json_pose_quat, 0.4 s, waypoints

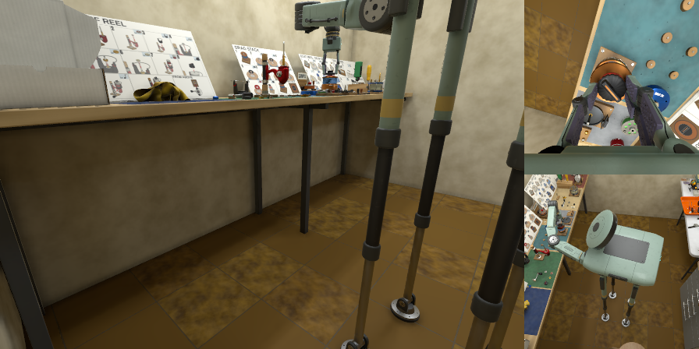R 729 -371 901, 0 0 -100, 84 55 0, 45. Base. Camera -223 732 802, 78 -55 -30, -58 -81 -2
{"arm": {"position": [0.729, -0.371, 0.901], "rotation": [0.001, 0.475, 0.880, -0.001], "gripper": 0.045}, "base": [0.000, 0.000, 0.000]}

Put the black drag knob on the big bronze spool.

{"arm": {"position": [0.729, -0.371, 0.899], "rotation": [0.001, 0.473, 0.881, -0.001], "gripper": 0.057}}
